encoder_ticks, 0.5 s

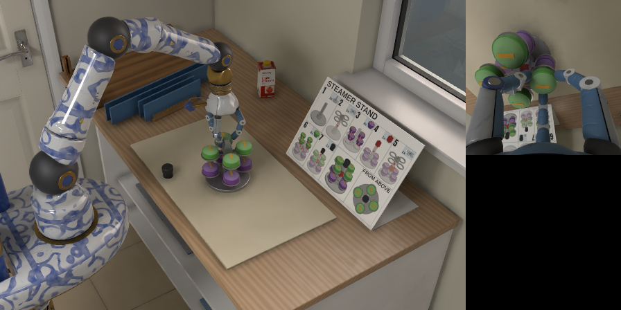R joints -13 30 -12 92 2 58 -38, 549 14 122, -1 -8 -100, 78 62 -5, 40, tips 0 -29 146, 24 14 146, -24 13 146. Torso joints 509. Camera -224 -1160 1192, 44 64 -63, 82 -57 0
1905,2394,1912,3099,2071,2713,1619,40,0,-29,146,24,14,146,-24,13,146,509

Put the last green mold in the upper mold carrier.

1905,2397,1913,3101,2072,2708,1619,27,0,-28,146,23,14,146,-23,13,146,509
